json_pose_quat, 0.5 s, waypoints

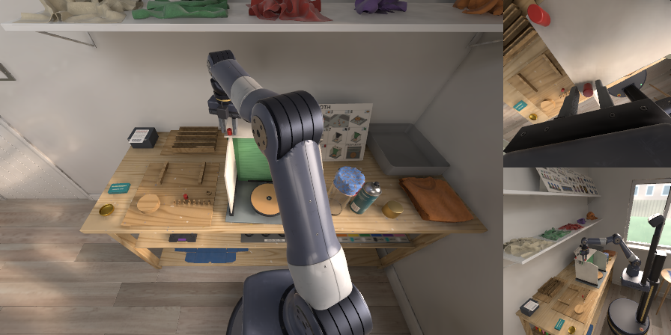R 588 236 345, 0 0 -100, -26 -96 1, 34. Base. Head 0 49. Camera 20 155 786, 66 0 -75, 0 -100 0
{"arm": {"position": [0.588, 0.236, 0.345], "rotation": [0.003, 0.991, -0.133, -0.001], "gripper": 0.034}, "base": [0.000, 0.000, 0.000], "head": [0.001, 0.849]}

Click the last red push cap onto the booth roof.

{"arm": {"position": [0.588, 0.247, 0.369], "rotation": [0.004, 0.992, -0.129, -0.006]}}
